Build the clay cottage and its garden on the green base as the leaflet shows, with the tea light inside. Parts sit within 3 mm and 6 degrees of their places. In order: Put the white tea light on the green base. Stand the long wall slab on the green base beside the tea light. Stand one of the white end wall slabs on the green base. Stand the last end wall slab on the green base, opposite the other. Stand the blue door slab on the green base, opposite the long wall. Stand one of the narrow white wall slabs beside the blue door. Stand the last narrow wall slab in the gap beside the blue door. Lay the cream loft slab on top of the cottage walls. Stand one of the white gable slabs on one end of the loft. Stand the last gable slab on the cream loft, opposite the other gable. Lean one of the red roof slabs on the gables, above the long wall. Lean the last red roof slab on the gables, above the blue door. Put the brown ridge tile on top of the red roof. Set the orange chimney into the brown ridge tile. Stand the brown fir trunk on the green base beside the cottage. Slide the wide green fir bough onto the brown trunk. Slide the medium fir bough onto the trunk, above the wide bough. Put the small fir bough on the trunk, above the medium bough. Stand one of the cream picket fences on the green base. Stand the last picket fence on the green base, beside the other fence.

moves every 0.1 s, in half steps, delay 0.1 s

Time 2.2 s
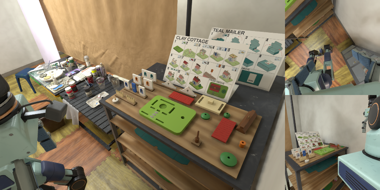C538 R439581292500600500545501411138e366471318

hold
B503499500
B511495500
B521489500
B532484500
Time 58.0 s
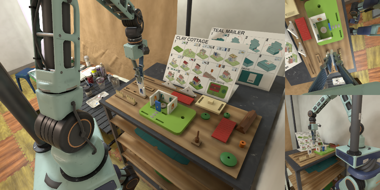C538 R487604417499600501433500426008e456489346

R549526430
R530556455
R514578479
R505582493
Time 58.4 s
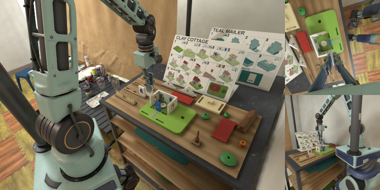C538 R495615404499600500433499426008e459490346

R502570499
R500540500
R498510501
hold
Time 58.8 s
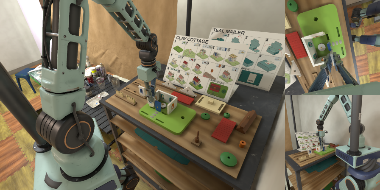C538 R496624404499600500433499426008e463493351

hold
R500500500
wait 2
R503500500
R506502501
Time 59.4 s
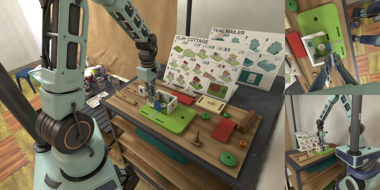C538 R496624404499600500433499426008e463493351

R506502501
R506504501499500498500
R503506500
R501508502
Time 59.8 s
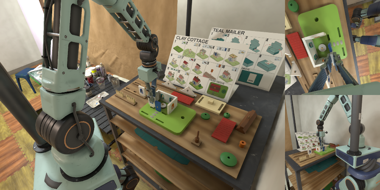C538 R497625404500600499433499426008e463493352

R500508500
R500510500e511504501
R500512500
R500512500
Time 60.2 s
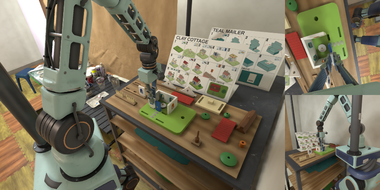C538 R497628404500600499433499426008e465494353

R500512500
R500510500
R500506500
hold
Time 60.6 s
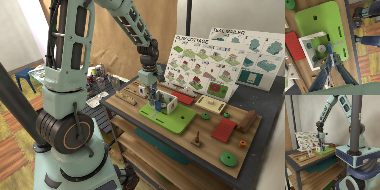C538 R497629404500600499433499426008e466495354

hold
R500502500500500500512
hold
hold
hold
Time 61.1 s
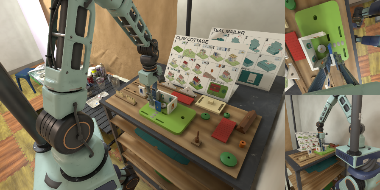C538 R497630404500600499433499426020e466495354

R500484500
R500460500
R496438508
R489430522
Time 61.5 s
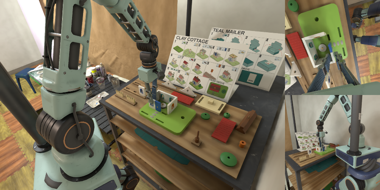C538 R496620405500600500433500426020e463492350

R481438543498500501504
R472460564
R464480580
R459496587501500502500
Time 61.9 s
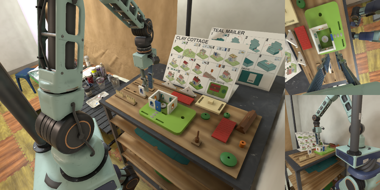C538 R490612420499600499433499426024e460493352

R459510587
R461522585
R470534568
R481542541
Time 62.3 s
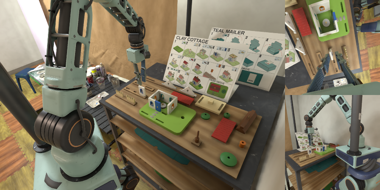C538 R482616435499600499433498426024e461499365

R492538519
R498518507
hold
R499500498502500499500
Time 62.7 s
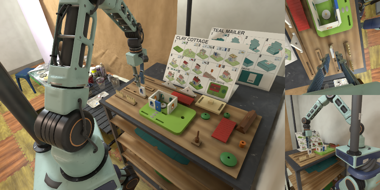C538 R481621437499600499433499426024e461502368

hold
hold
hold
R500514500
